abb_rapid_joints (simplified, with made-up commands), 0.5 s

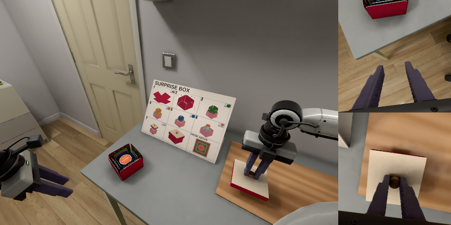R joints 86 108 -96 130 -95 82 -100, 256 -448 87, 0 0 -100, -84 -54 0, 21. L joints 77 41 -81 90 90 -73 -30, 527 132 92, 8 -33 -94, -97 -23 0, 44. Torso joints 362. Base. Camera 147 -44 550, 72 -41 -56, -50 -87 0
T_ROB_R: MoveAbsJ [86.1,108.1,-95.9,130.2,-95.4,81.7,-100.4], v10, fine, tool0;
T_ROB_R: g_MoveTo 20.9;
T_ROB_L: MoveAbsJ [77.3,40.7,-80.9,89.7,90.3,-73.2,-30.1], v10, fine, tool0;
T_ROB_L: g_MoveTo 43.7;
Set_torso [362.2];
Set_base [0.0,0.0,0.0];

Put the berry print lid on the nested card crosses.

T_ROB_R: MoveAbsJ [89.6,89.0,-89.5,129.0,-90.1,90.0,-79.2], v300, fine, tool0;
T_ROB_R: g_MoveTo 19.6;
T_ROB_L: MoveAbsJ [77.3,40.8,-81.0,89.7,90.2,-73.1,-30.1], v10, fine, tool0;
Set_base [-0.2,-0.1,0.0];
